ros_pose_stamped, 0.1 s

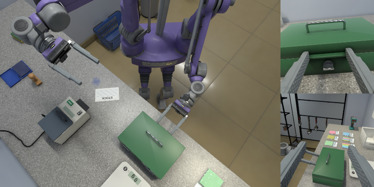R 391 -323 382, 56 81 -19, 82 -57 -4, 80. L 511 -43 62, 69 -70 -18, -71 -71 0, 70. Camera 704 -167 873, -41 2 -91, 5 100 0
right_pose: {position: {x: 0.3907, y: -0.3227, z: 0.3820}, orientation: {x: -0.691, y: -0.343, z: -0.557, w: 0.308}}
right_gripper: {position: 0.0800}
left_pose: {position: {x: 0.5113, y: -0.0431, z: 0.0620}, orientation: {x: 0.708, y: -0.294, z: 0.592, w: 0.247}}
left_gripper: {position: 0.0696}

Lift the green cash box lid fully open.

right_pose: {position: {x: 0.3909, y: -0.3226, z: 0.3820}, orientation: {x: -0.691, y: -0.343, z: -0.557, w: 0.308}}
left_pose: {position: {x: 0.5112, y: -0.0432, z: 0.0630}, orientation: {x: 0.709, y: -0.295, z: 0.591, w: 0.245}}
left_gripper: {position: 0.0640}
